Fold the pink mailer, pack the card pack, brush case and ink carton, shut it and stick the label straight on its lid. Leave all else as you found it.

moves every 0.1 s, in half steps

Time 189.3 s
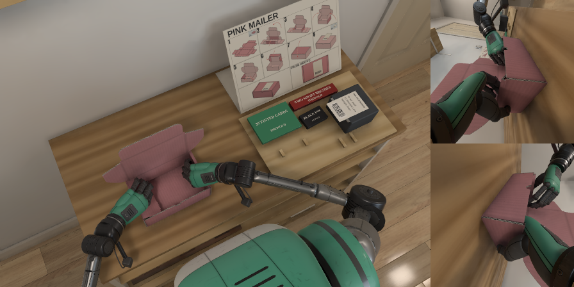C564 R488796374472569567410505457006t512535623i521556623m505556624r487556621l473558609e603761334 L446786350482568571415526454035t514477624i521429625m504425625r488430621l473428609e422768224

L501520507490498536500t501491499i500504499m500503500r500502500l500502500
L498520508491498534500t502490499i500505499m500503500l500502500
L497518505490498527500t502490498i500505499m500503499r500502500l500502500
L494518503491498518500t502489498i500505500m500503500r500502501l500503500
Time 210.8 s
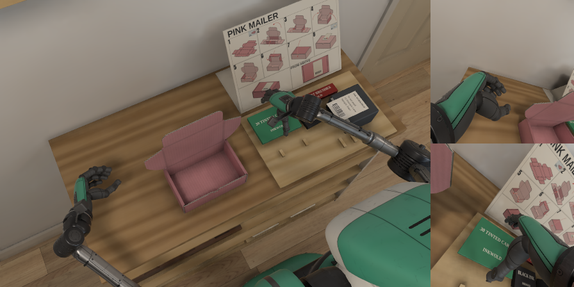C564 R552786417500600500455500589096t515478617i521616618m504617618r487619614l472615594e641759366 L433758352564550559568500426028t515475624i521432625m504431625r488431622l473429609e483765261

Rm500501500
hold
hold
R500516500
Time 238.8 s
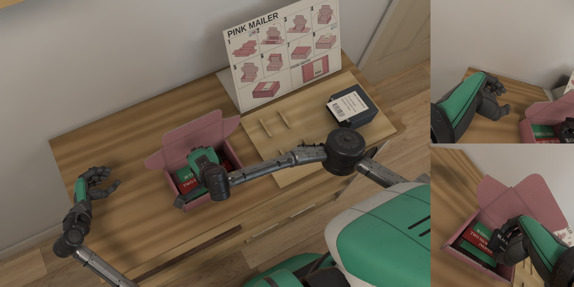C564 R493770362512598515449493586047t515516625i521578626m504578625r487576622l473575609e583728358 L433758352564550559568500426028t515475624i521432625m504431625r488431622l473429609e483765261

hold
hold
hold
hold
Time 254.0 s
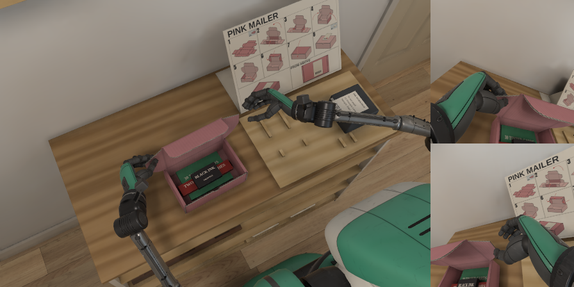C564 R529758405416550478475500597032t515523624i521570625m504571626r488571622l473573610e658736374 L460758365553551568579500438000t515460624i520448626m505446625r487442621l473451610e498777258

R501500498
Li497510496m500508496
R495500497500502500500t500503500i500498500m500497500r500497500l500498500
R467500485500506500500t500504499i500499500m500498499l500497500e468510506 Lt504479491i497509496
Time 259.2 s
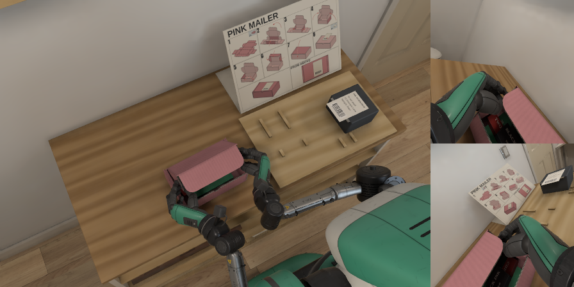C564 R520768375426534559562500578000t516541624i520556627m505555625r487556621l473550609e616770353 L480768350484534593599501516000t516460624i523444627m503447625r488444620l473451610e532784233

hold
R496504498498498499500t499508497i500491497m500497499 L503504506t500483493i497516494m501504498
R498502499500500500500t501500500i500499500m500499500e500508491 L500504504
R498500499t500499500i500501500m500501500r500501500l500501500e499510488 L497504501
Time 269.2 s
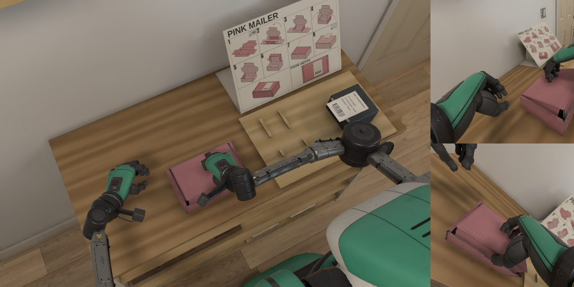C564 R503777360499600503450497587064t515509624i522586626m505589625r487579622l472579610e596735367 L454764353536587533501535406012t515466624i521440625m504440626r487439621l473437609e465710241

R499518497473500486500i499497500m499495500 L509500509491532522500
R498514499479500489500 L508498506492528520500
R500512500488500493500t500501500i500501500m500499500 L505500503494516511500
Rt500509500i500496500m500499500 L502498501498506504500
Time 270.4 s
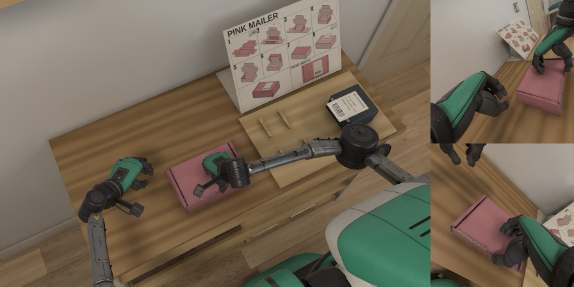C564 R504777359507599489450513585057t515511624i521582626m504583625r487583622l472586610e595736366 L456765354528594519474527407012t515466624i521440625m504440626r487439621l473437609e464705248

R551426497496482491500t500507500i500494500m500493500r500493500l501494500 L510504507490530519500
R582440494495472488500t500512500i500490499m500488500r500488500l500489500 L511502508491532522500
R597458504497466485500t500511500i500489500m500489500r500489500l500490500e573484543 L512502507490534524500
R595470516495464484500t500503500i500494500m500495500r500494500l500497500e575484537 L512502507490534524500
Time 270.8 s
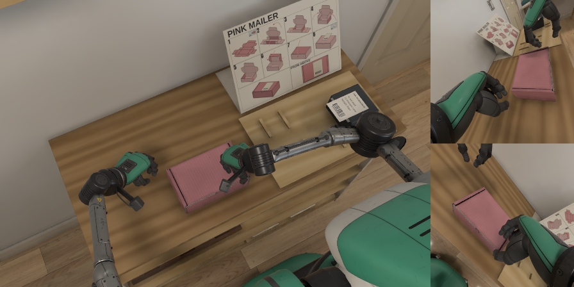C564 R520765359517598490436519574035t515521625i521571626m504571625r487571622l472575610e605732373 L457766355516598508450515415012t515466624i521440625m504440626r487439621l473437609e464701257

R583482535495462484500t500503500i500497500m500497500r500497500l500497500 L511502508489532521500
R572492549495462484500i500498500m500499500l500497500 L511502508489532521500
R566498559495462484500t500509498i500495499m500497499 L511502508491532522500
R565498561495462484500t500501500i500499500m500499500 L512502507491532522500
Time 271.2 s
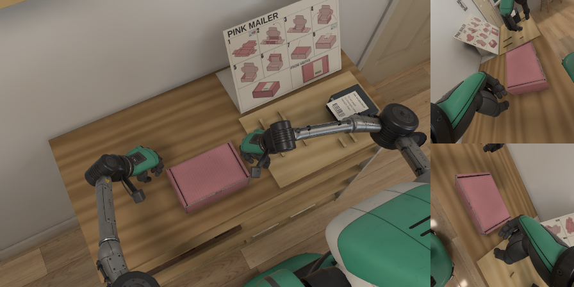C564 R534764367529595492423528557029t515524624i521568625m504569625r487570622l472572610e620730378 L459766356503600499433502426012t515466624i521440625m504440626r487439621l473437609e466697265

R568498560495462484500t499500500i500501500m500501500 L509500505494522515500
R569498559495462484500t500498501m500501501 L504500502496510507500
R566498559495462484500
R566498559495462484500
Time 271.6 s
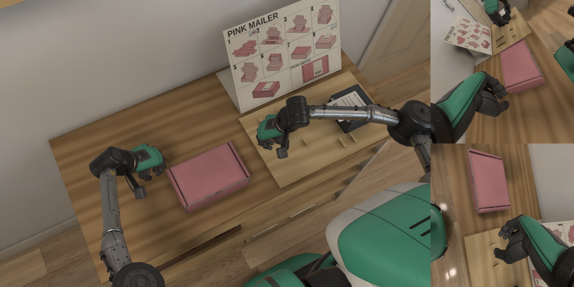C564 R550763381542591499414540531030t515525625i521569625m504569626r487570622l472572610e631729380 L459766357496600496426495433012t515466624i521440625m504440626r487439621l473437609e467695269

R566498559497462485500e546484504
R567498558497462485500e544482503
R567498558497462485500
R569498559495460484500
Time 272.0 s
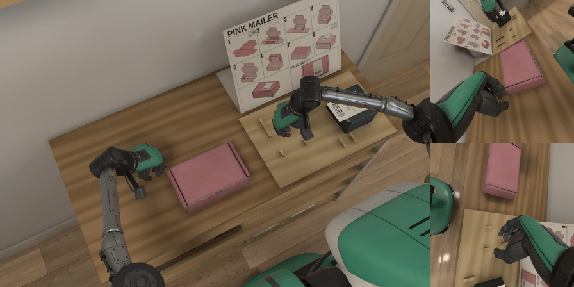C564 R564763393550586508413550506030t515525625i521569625m504569626r487570622l472572610e640726380 L459766357496600496426495433012t515466624i521440625m504440626r487439621l473437609e467695269

R570498560495462484500
R575498560497462485500
R583500557497462485500
R594502558497462485500
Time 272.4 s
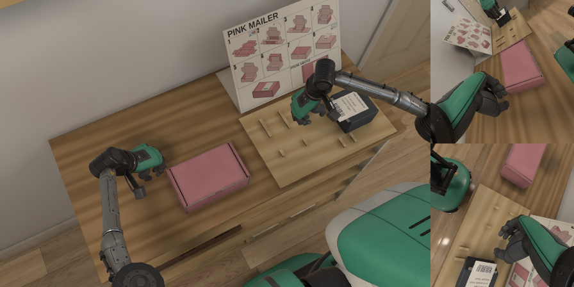C564 R580762405555581520421558482030t515525625i521569625m504569626r487570622l472572610e648725380 L459766357496600496426495433012t515466624i521440625m504440626r487439621l473437609e467695269

R598502558495462484500
R596502557497464485500
R567502540497476489500
R530500516498488495500
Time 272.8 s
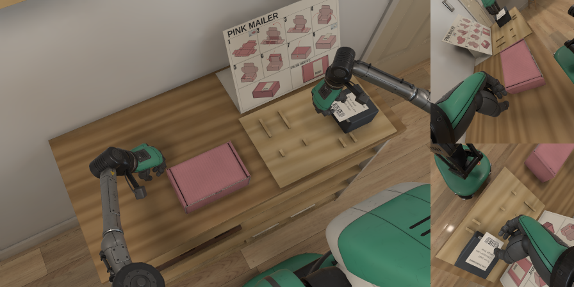C564 R597763415557577529431564465030t515525625i521569625m504569626r487570622l472572610e657724377 L459766357496600496426495433012t515466624i521440625m504440626r487439621l473437609e467695269

R504500502e502490501
Re502492501
hold
hold
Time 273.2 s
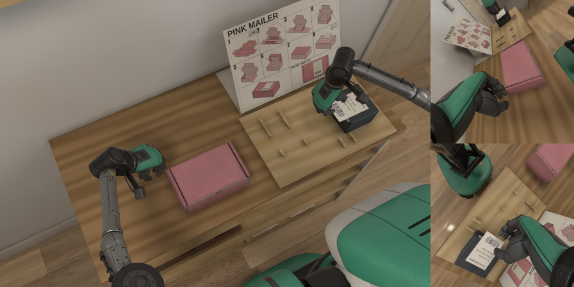C564 R596763415557577530432564465030t515525625i521569625m504569626r487570622l472572610e658723377 L459766357496600496426495433012t515466624i521440625m504440626r487439621l473437609e467695269

hold
R503534506500502500500
R507566513500504500500
R510578512
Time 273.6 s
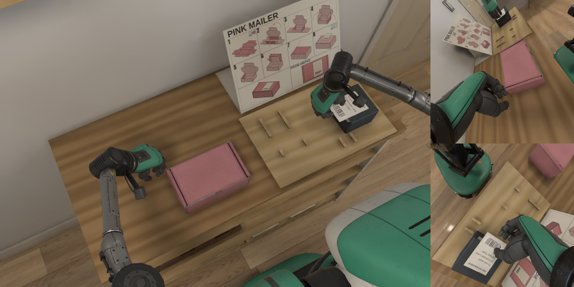C564 R597771417558576529432564466030t515525625i521569625m504569626r487570622l472572610e658725377 L459766357496600496426495433012t515466624i521440625m504440626r487439621l473437609e467695269

R511560508
R515538506
R517518507
R519506508
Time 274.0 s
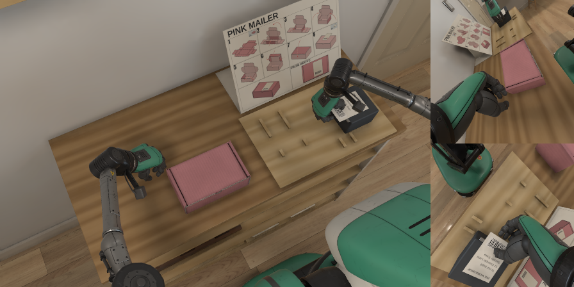C564 R600778418558576529432564466030t515525625i521569625m504569626r487570622l472572610e660728376 L459766357496600496426495433012t515466624i521440625m504440626r487439621l473437609e467695269

R516502508t500504500i500497500m500496500r500497500l500497500
R511500506t500506500i500495500m500494500r500494500l500495500
R504498502t500506500i500495500m500494500
R498498499t500505500i500495500m500494500r500494500l500494500
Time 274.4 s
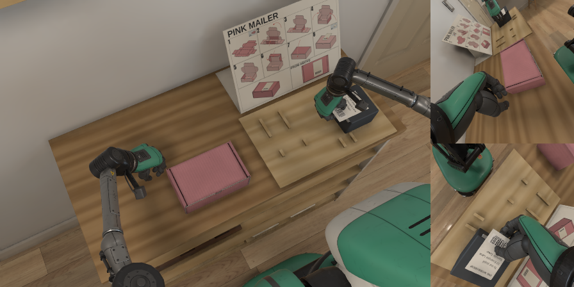C564 R602778419557577529431564466018t515530625i521564625m504563626r487564622l472567610e661728375 L459766357496600496426495433012t515466624i521440625m504440626r487439621l473437609e467695269

R496498498t500505500i500495500m500494500r500494500l500494500
R496498498t500505500i500495500m500494500r500494500l500494500
R496498498t500505500i500494500m500494500r500494500l500498500
Rt500505500i500494500m500494500r500494500
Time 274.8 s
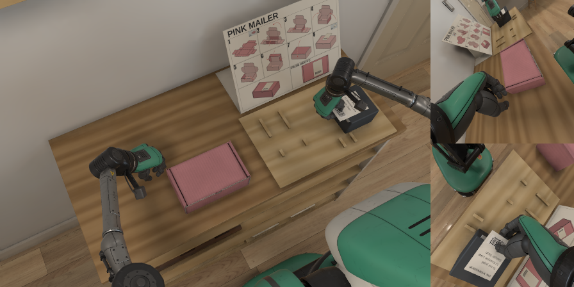C564 R601778419557577529432564466006t515536625i521558626m504556626r487557622l472561610e661728376 L459766357496600496426495433012t515466624i521440625m504440626r487439621l473437609e467695269

R496498498t500505500i500494500m500494500r500494500
R496498498t500501499i500493499r500495499
R496500498t500506498i500498499m500499499r500495499l500498499
Rt501511496i500498498m500499498
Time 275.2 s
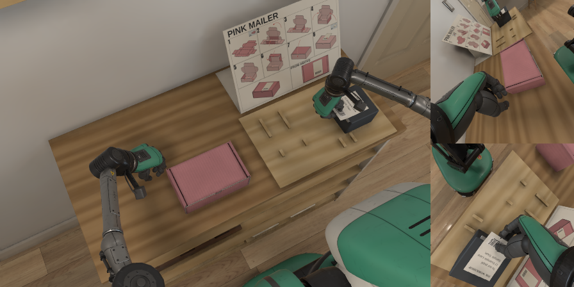C564 R601778419558576529432564466002t515536625i521553625m504552626r487550621l472561609e660728376 L459766357496600496426495433012t515466624i521440625m504440626r487439621l473437609e467695269

R499500497t501516495i500498498m500498498
Rt501514495
Rt501512496
Ri499497499
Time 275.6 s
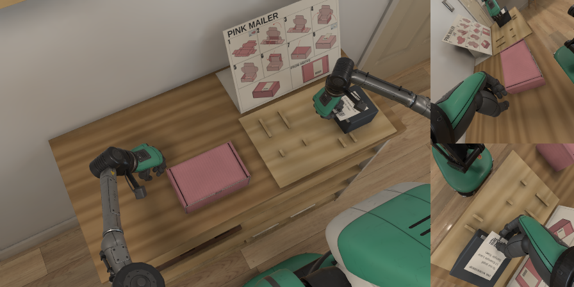C564 R601778419558576529432565466000t515538624i521554624m504552625r487549621l472560609e660728376 L459766357496600496426495433012t515466624i521440625m504440626r487439621l473437609e467695269

hold
hold
R498490499
R500480500
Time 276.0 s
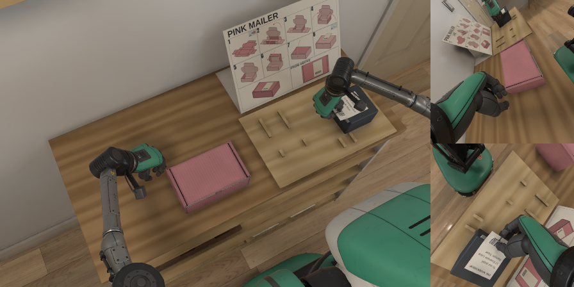C564 R601777419558576529432565466000t515540624i520553624m504553625r487549621l472560609e660728376 L459766357496600496426495433012t515466624i521440625m504440626r487439621l473437609e467695269

R502466501m501496498
R502452501i500497499
R505436503t501509497
R512424507i500496498
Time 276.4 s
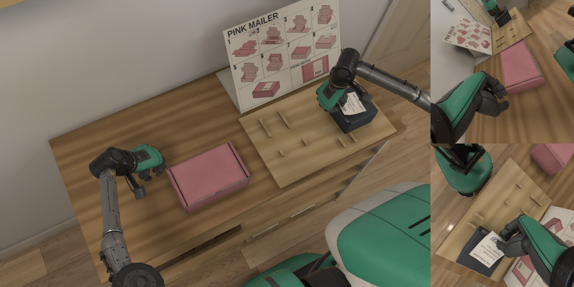C564 R601767419557577529431564466000t516541623i521554625m505552625r487549621l472560609e660725376 L459766357496600496426495433012t515466624i521440625m504440626r487439621l473437609e467695269

R522418509e506466501
R524416510500498500500
R511424501500486500500i500496499
R488440485501470498500
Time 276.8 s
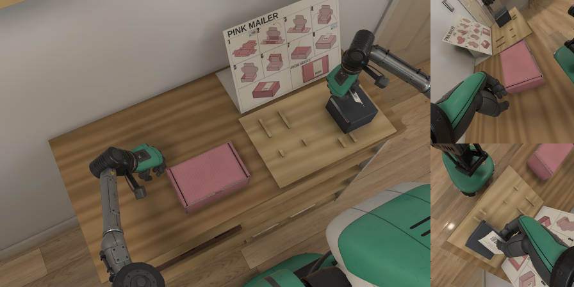C564 R605751420555577533433564462000t516542623i521554625m505552625r487549621l472560609e661719376 L459766357496600496426495433012t515466624i521440625m504440626r487439621l473437609e467695269

R450466462501462498500e477480510
R421492445501460498500e464482513
R407506436501460498500e451490515 Le497506496
R406508433504458497500e445494514
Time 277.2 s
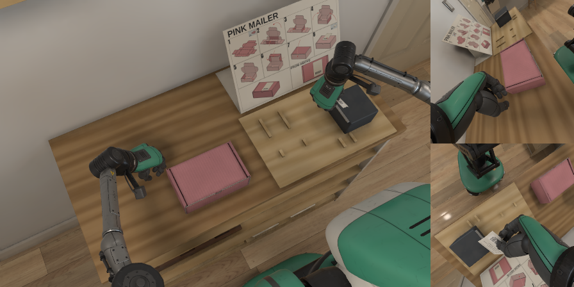C564 R589749410545576548448566445000t516542623i521554625m505552625r487549621l472560609e655716379 L459766357496600496426495433012t515466624i521440625m504440626r487439621l473437609e467695269

R406508433503458499500e441486514
R406506435501460498500e433482512
R406508435501460498500e432490509
R405508436500460500500e425498506
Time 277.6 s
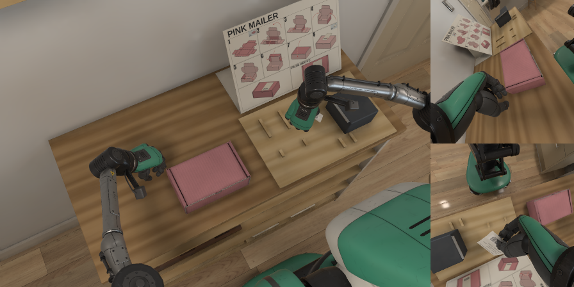C564 R569751397530574560466567434000t516542623i521554625m505552625r487549621l472560609e642713381 L459766357496600496426495433012t515466624i521440625m504440626r487439621l473437609e466696269

R407508440502460501500e422500502
R407506445502460501500
R409506450502458501500
R409506454502458501500
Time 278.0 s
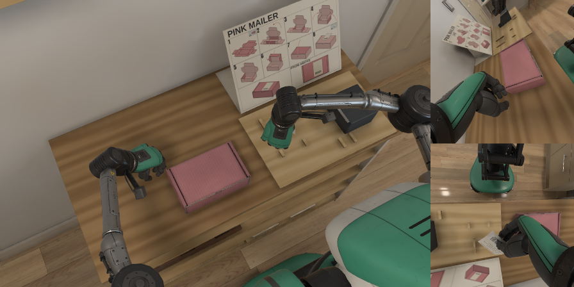C564 R551752388514573566484568428000t516542623i521554625m505552625r487549621l472560609e626713381 L459766357496600496426495433012t515466624i521440625m504440626r487439621l473437609e466696269

R410508457502460501500
R409508459502460501500
R409506459502460501500e424492476
R409506459504458502500
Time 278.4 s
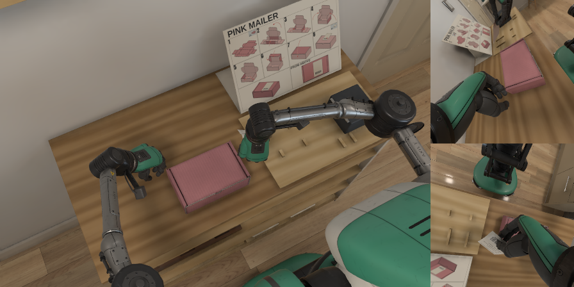C564 R529754379493572569507569428000t516542623i521554625m505552625r487549621l472560609e610713377 L459766357496600496426495433012t515466624i521440625m504440626r487439621l473437609e466696269

R410506460504458502500
R409506459502458501500
R409506459502460501500e432492458
R414506462502462501500e437476456
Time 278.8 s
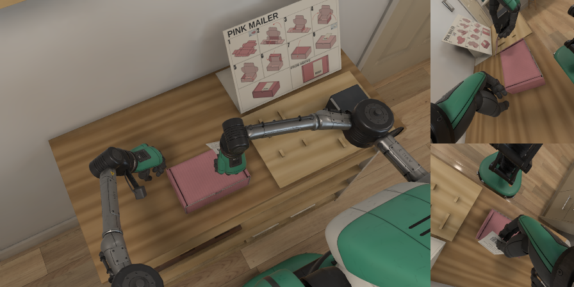C564 R510755371473571565527570434000t516542623i521554625m505552625r487549621l472560609e595712370 L459766357496600496426495433012t515466624i521440625m504440626r487439621l473437609e466696269

R445502476502474501500e461478471
Re489488490
Rt500507498m500496498
hold
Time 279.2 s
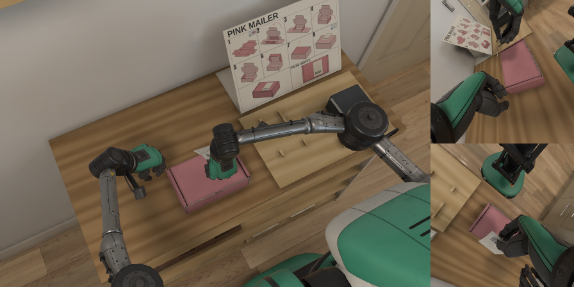C564 R505755369468571563532571437000t516541624i521554625m505551625r487549621l472560609e590709366 L459766357496600496426495433012t515466624i521440625m504440626r487439621l473437609e466696269

R502500501
R499506497501498498500
R500516491505492491500
R502526488507488488500
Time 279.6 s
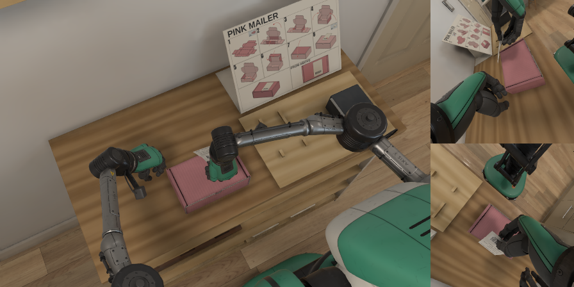C564 R505757368468571563537570439000t516541624i521554625m505551625r487549621l472560609e589709365 L459766357496600496426495433012t515466624i521440625m504440626r487439621l473437609e466696269

R503530486507486486500
R503530490504490488500
R501530494
R503528495501498498500
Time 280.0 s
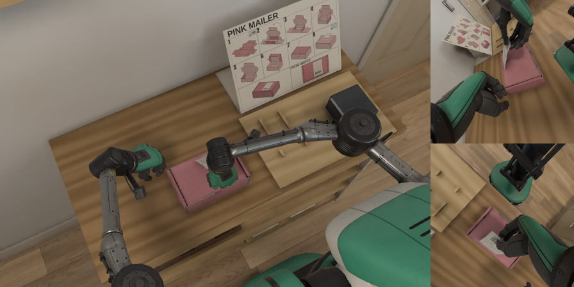C564 R505764366469571563545569443000t516541624i521554625m505551625r487549621l472560609e586711363 L459766357496600496426495433012t515466624i521440625m504440626r487439621l473437609e466696269

R507526490
R510522485
R509522482
R508524484 L522502509500504500500
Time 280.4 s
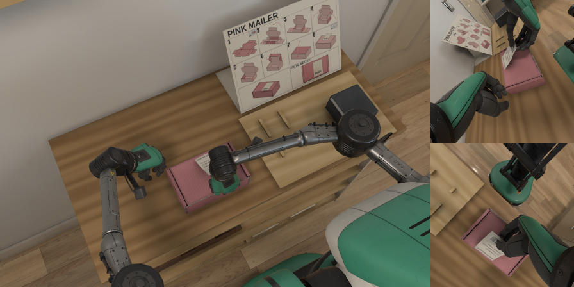C564 R507769363469571563545570444000t516541624i521554625m505551625r487549621l472560609e587714364 L459766357496600496426495433012t515466624i521440625m504440626r487439621l473437609e466696269

R507526486 L559506529501512498500
R507526488 L591510546504520497500
R507526490 L603510554504522497500
R506526492 L602512551504520497500
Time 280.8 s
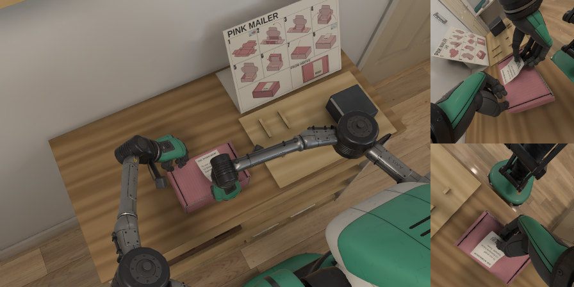C564 R508774361469571563545570444000t516541624i521554625m505551625r487549621l472560609e587717364 L477768366498600498418497443012t515466624i521440625m504440626r487439621l473437609e468695276

R504528493 L600516550502518496500e516506556
R503522495 L593528547502514496500e516514556
L581544543e517518554
R501502498 L560550532
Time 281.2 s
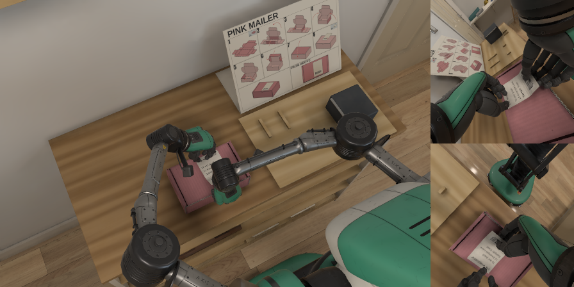C564 R509778360469571563545570444000t516541624i521554625m505551625r487549621l472560609e588719364 L495775375499600499414499450012t515466624i521440625m504440626r487439621l473437609e472696287

L533544515
L509524505503500499500
L501512498
hold
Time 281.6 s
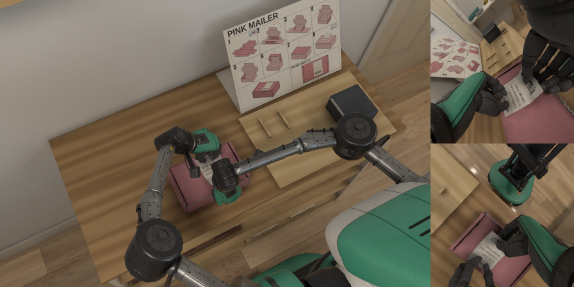C564 R509778360469571563545570444000t516541624i521554625m504551625r487549621l472560609e588719364 L498780376499600500414499450011t515466624i521440625m504440625r487439621l473437609e473699291

hold
hold
L498504499m500499500
L498506499
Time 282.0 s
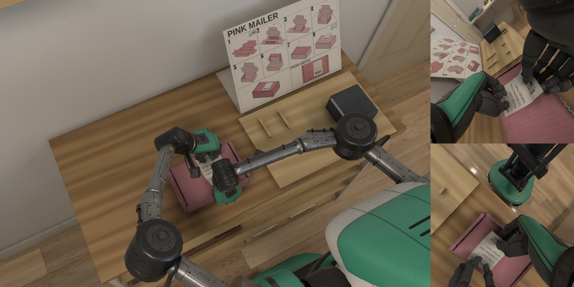C564 R509778360469571563545570444000t516541624i521554625m504551625r487549621l472560609e588719364 L498780376499600500414500450011t515466624i521440625m504440625r487439621l473437609e473699291

L498508499
hold
hold
R497496505483500498500t500504499i500498500m500498499
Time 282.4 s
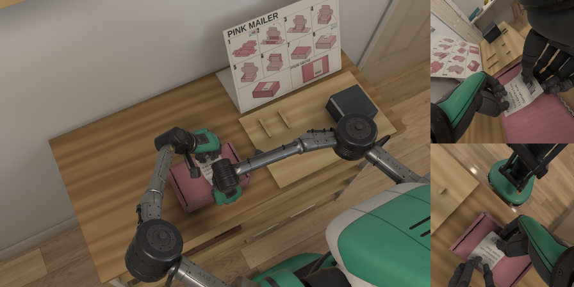C564 R509778360469571563545569444000t516541624i521554625m504552625r487549621l472560609e588719364 L498780376499600500414500450012t515467624i521440625m504440625r487439621l473437609e473699291

R497492510467500494500t500499500i500499500m500499500
R495492513458500494500i500501500m500501500r500501500l500501500 L500510500t501501500
R495494513458498494500t500501500i500500499m500500499r500501500l500501500
R495498513458496494500t500500499i500501500m500501500
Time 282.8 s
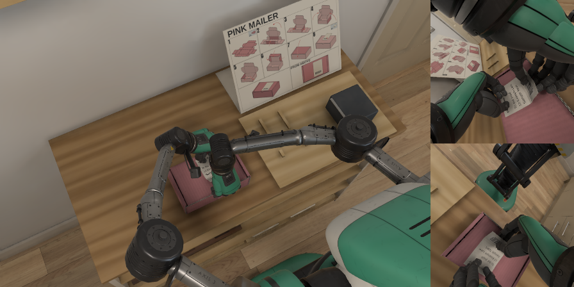C564 R508777361472587540548549427000t516540624i521554625m504553625r487550621l472561609e588722365 L498780376499600500414499450012t515467624i521440625m504440625r487439621l473437609e473699291

R496500512459494492500e489498487 Li500499500
R497502510462494491500t500494500i500506500m500506500r500506500l500506500e482494482 Lm500499501
R498500508463496492500t499488500i500509500m500511500r500511500l500509500e475494478 Lt500499500
R500504500465496489500t499490500m500513499l500507500e468498467
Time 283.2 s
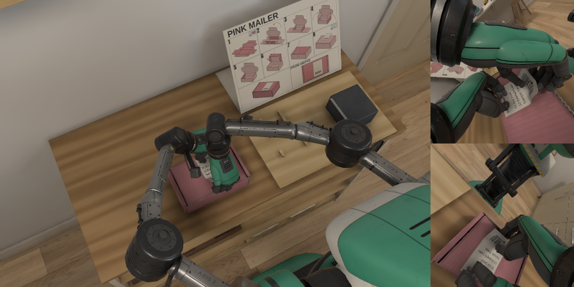C564 R508778362476596513552524418013t515532624i521561625m504560625r487557621l472568609e585722361 L498780376499600500414500450012t515467624i521440625m504440625r487439621l473437609e473699291

R502502496473494488500t500495501m500512499r500510500l501501500 Lt500499500i500499500
R502498492484496492500t500499501
Rm499509500 L496508498
Rm499508501 Lt497499500i500499501m500498501
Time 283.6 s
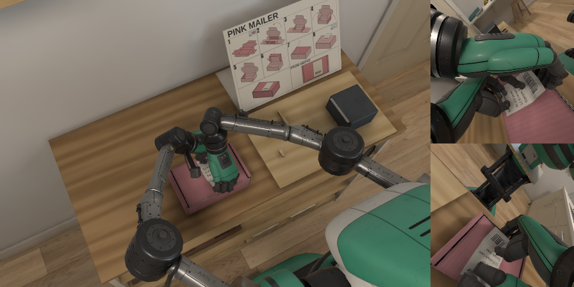C564 R508778361481598503555513417021t515529625i521563625m504568624r487565621l473567609e579722356 L498780376500600500414500450011t518466624i521439625m504440625r487439621l473437609e473699291

Lt496500500
Ri500502501m500497501 Lt496500500
R500500500494500499500m500494501 Lm500498501
R501504503480500496500 Lt498501500m500498501
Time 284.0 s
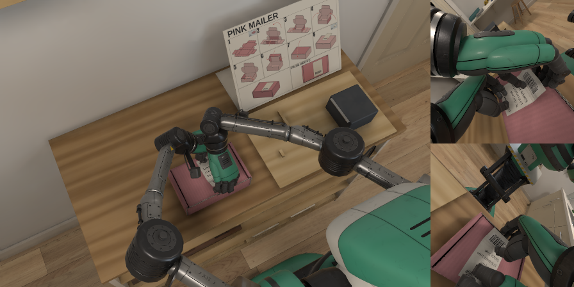C564 R509778360481598500555511417021t515529625i521565626m504567626r487565621l473567609e579722356 L498780376500600500414500450011t514466624i521440626m504440625r487439621l473437609e473699291

R504506502473500495500m500497500
R504504497481500497500
hold
R501502503 L498510499t500501501
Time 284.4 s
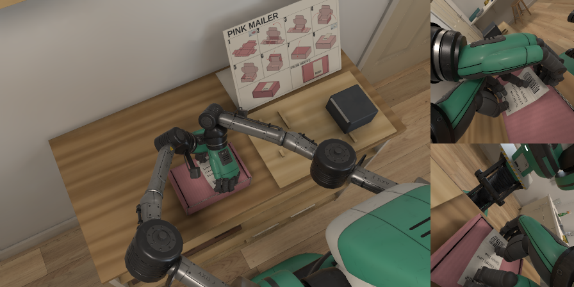C564 R509778359482598489555501417020t515529625i521565626m504565626r487565621l473567609e573723348 L498780376500600500414500450012t513466624i521440626m504440625r487439621l473437609e473699291

Li500499500
hold
Lt501501500m499498501
R499500502 Lt501502500
hold
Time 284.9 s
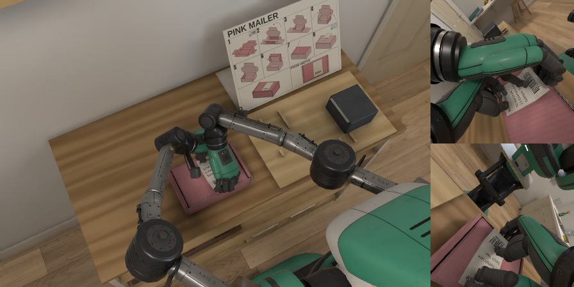C564 R509779360482598489555501417020t515529625i521565626m504565626r487565621l473567609e573723347 L498780376499600500414500450012t514466624i521439625m504440625r487439621l473437609e473699291

Lt502502500
Li500499500m500498501
R501500503 Li500499500
Lt502501501i500500501
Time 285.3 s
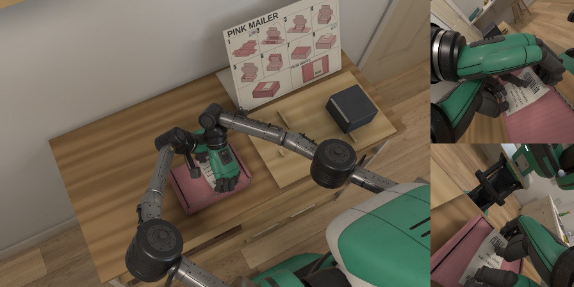C564 R509778360482598489555501417020t515529625i521565626m504565626r487565621l473567609e573723348 L498780376500600500414500450012t514467624i521439625m504440625r487439621l473437609e473699291

Rr500499501 Li500500501
Lt501497499i500501499m500501500
Lt501491497i500504498m500502499
Rr501499500 Lt501492498
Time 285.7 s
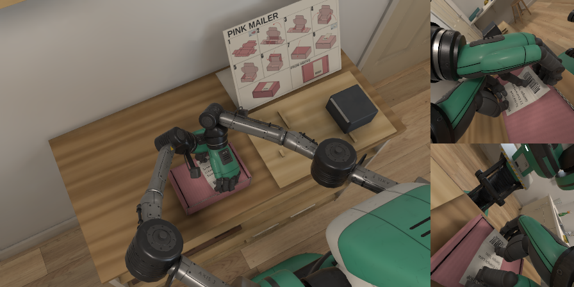C564 R509778360482598489555501417020t515529625i521565626m504565626r487565622l473567609e574723348 L498780376500600500414500450006t515462623i521442624m504441624r487439621l473437609e473699291

R500502500498500499500
Rr501499499 Lt501494498i500503499m500502500
Rr500499499 L497508496t500497499i500501500m500501500
R499500502 L497510496t500501500i500499501m500500501
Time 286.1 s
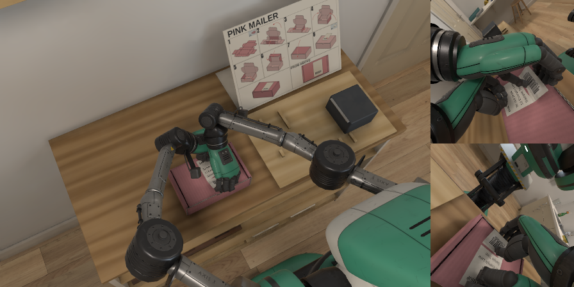C564 R510779360483598489555500417020t515529625i521565626m504565626r488564621l473567609e573723347 L498780376500600501414500450000t516457622i521445624m504442624r487439621l473437609e473699291

Rr499501500 Lt499510503i500494502m500497502
Li500493502m500496502
Li500492502m500495502
Lt499508502i500492502m500495502
Lt499508502
